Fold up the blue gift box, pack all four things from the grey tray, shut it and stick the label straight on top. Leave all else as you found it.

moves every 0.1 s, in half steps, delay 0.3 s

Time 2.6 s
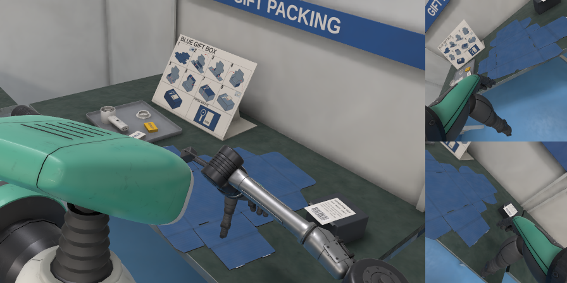C529 R529659450500600501565500576096t515488623i521606624m504606625r487607622l472604602e568627367 L430667493501600499435500424096t515512623i521394624m504394625r487393622l472396602e373670424

hold
R499492498e501482496 L499492498
R499474498e497452490 L499476498e507488502
R499454498502500499500e493426485 L497456499502500499500e511474503
R499446498e489418485 L497446499e509462503
R499448498e487422485 L499448498e507458502
R500456500e487428487 L500456500e504458501
R501470502e488440489 L501470502e504464494
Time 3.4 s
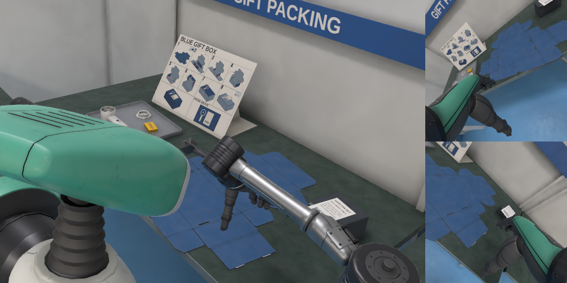C529 R529652450500600501565499576096t515488623i521606624m504606625r487607622l472604602e567618365 L430660493501600500435501424096t515512623i521394624m504394625r487393622l472396602e375667425

R501488502498500501500e492460494 L503486501498500501500e506478492
Re497482497 Le505492496
R502504499 L500502500
hold
hold
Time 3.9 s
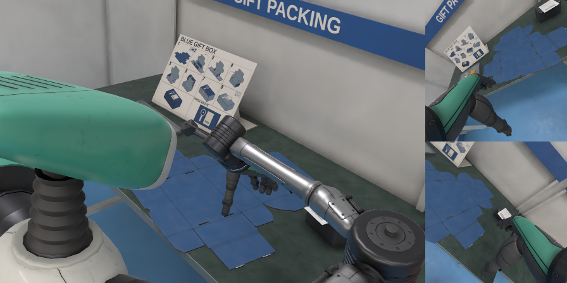C529 R528644450500600500565500576096t515488623i521606624m504606625r487607622l472604602e564601362 L430652493501600499435500424096t515512623i521394624m504394625r487393622l472396602e376658424

hold
L504498499
L516498499499504498500
L535496497501508497500
L557494494501512496500e516500522
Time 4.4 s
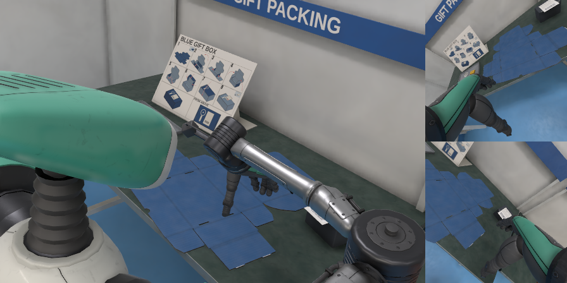C529 R529645450500600500565500576096t515488623i521606624m504606625r487607622l472604602e564601362 L430652493501600499435500424096t515512623i521394624m504394625r487393622l472396602e376658424

L579492489501518496500e525500532
L594490484500522494500e529496537
L604488477502526493500e529490539
L610488469503528495500e532488542
L611488460503528495500
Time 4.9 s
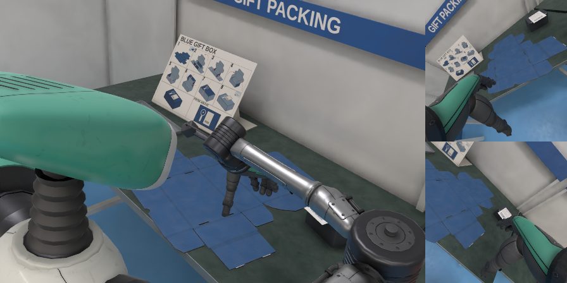C529 R529645450500600500565500576096t515488623i521606624m504606625r487607622l472604602e564601362 L444651492503600499427502432096t515512623i521394624m504394625r487393622l472396602e379657429

L609490454501528496500
L601492448501528497500e532474542
L590496448503526501500e527470539
L578500448501524502500e526470534
L564504450499520503500e522472529
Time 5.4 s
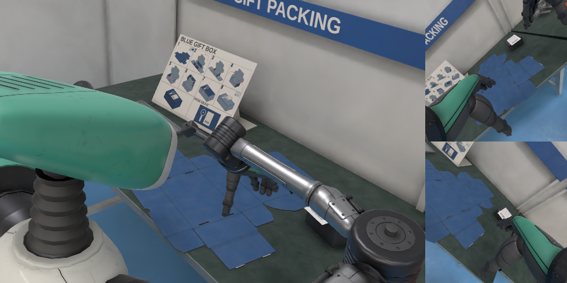C529 R529645450500600500565500576096t515488623i521606624m504606625r487607622l472604602e564601362 L473648482506600500412505452096t515512623i521394624m504394625r487393622l472396602e388653440

L551508456501516504500e516472524
L538510462501514504500e513476521
L528508470499510503500e509480516
L519508479499508503500e506484511
L511502488e504490505
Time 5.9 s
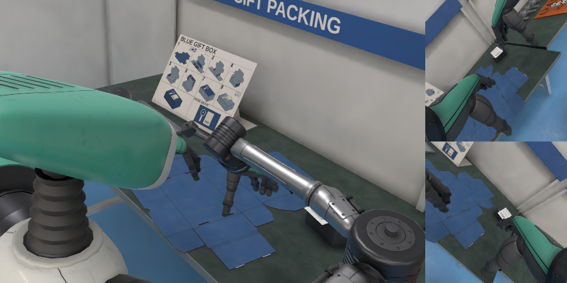C529 R529645450500600500565500576096t515488623i521606624m504606625r487607622l472604602e564601362 L491649470502600500405502470096t515512623i521394624m504394625r487393622l472396602e394645450

L504500494500502500500e501496502
L499500498
hold
hold
hold
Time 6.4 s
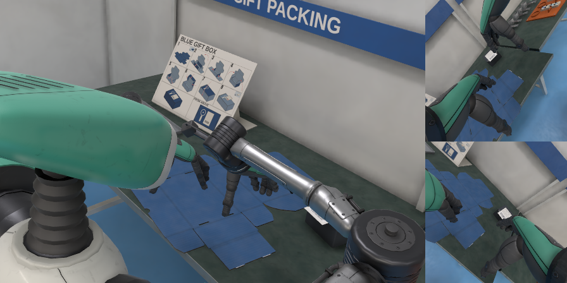C529 R529645450500600500565500576096t515488623i521606624m504606625r487607622l472604602e564601362 L494651466500600500403500475096t515512623i521394624m504394625r487393622l472396602e396642452

R498500501501500502500
R493504498500502506500
R484510497500504515500
R475516493502504525500
R466520492501506535500
R456524489500510546500
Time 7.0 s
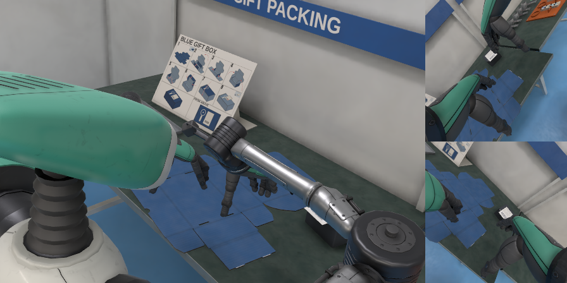C529 R528645450497600500565502576096t515488623i521606624m504606625r487607622l472604602e565601362 L494651466500600500403500475096t515512623i521394624m504394625r487393622l472396602e396641452

R447522486499516557500e515540481
R440518484498520566500e515544476
R438510482496524573500
R436498479493528582500
R440484477487534590500
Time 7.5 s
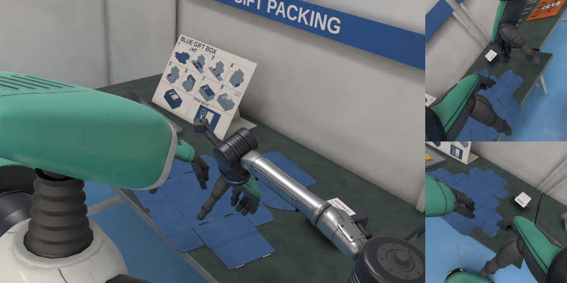C529 R515651447458591503566529569096t515488623i521606624m504606625r487607622l472604602e567609359 L494651466500600500403500475096t515512623i521394624m504394625r487393622l472396602e396642452

R446466482482540600500e510566453
R451444486478544608500e507560449
R463418495476544613500e506552452
R480400502472542614500e504542459
R501388510468540615500e501532464
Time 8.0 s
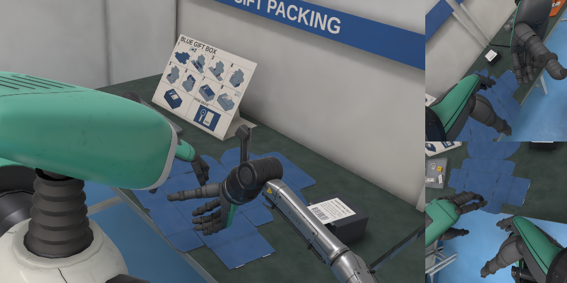C529 R497644443407533518538581545096t515488623i521606624m504606625r487607622l472604602e571625350 L494651466500600500403500475096t515512623i521394624m504394625r487393622l472396602e396641452

R525384517464538617500e500526466
R551392521459538620500e500524466
R576408526454536624500e500526466
R597428527450534625500e498524467
R610450528448530624500e497520472
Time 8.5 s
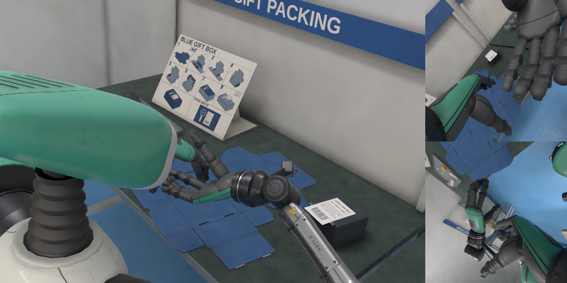C529 R496617445425458551462591519096t515488623i521606624m504606625r487607622l472604602e572635339 L494651466500600500403500475096t515512623i521394624m504394625r487393622l472396602e396641452

R612472529447528622500e499514477
R600494531446526618500
R583512530446524612500
R564528528445522604500e501492508
R543544524445520596500
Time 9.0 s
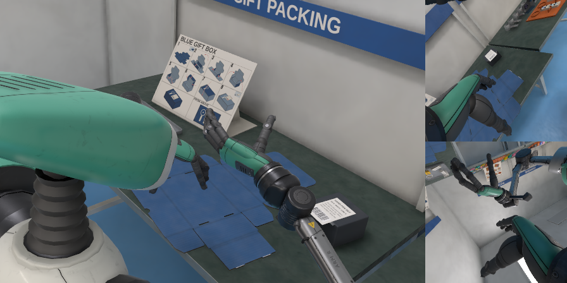C529 R527600455513459590401503516096t515488623i521606624m504606625r487607622l472604602e572639332 L494651466500600500403500475096t515512623i521394624m504394625r487393622l472396602e396642452

R526558515440518589500
R513570500438520583500
R511576482439522577500
R521578460439524570500e502498493
R546574433441528559500e502510472
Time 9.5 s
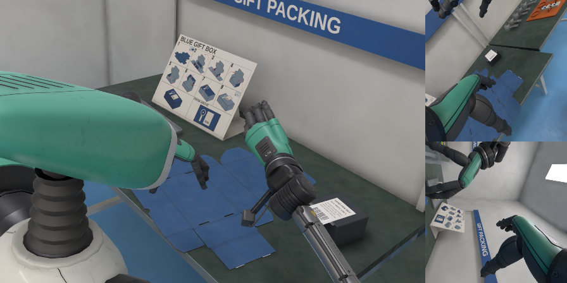C529 R541614461536535587435442550096t515488623i521606624m504606625r487607622l472604602e573636333 L494651466500600500403500475096t515512623i521394624m504394625r487393622l472396602e396641452

R567570409446530547500e499522452
R577562400453530536500e497524440
R570554398459526528500e496520441
R557546402462520521500e494516443
R543538406466516517500e492512450
